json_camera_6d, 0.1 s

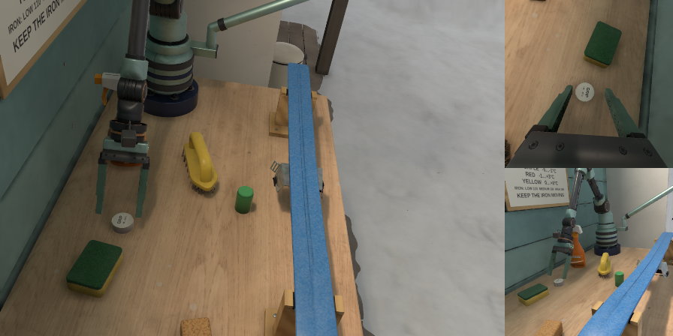R -260 81 922, -15 97 17, -97 -11 -20, 63. Camera 735, 14 -75 -64
{"arm": {"position": [-0.260, 0.081, 0.922], "rotation": [0.180, 0.193, -0.964, -0.972, -0.114, -0.204], "gripper": 0.063}}

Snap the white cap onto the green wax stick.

{"arm": {"position": [-0.259, 0.082, 0.923], "rotation": [0.181, 0.193, -0.964, -0.972, -0.114, -0.205], "gripper": 0.058}}
